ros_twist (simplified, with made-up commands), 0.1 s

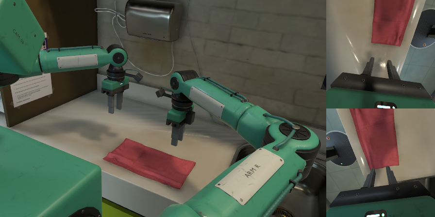R 647 -85 141, -1 1 -100, 100 -5 -1, 32. L 687 199 165, -3 0 -100, -100 4 3, 38. Camera -79 -339 606, 83 36 -42, 43 -90 8

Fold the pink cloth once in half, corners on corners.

right_twist: {linear: {x: 0.045, y: -0.134, z: 0.017}, angular: {x: 0.00, y: 0.00, z: 0.00}}
right_gripper: {position: 0.032}
left_twist: {linear: {x: 0.000, y: 0.000, z: 0.000}, angular: {x: 0.00, y: 0.00, z: 0.00}}
left_gripper: {position: 0.038}
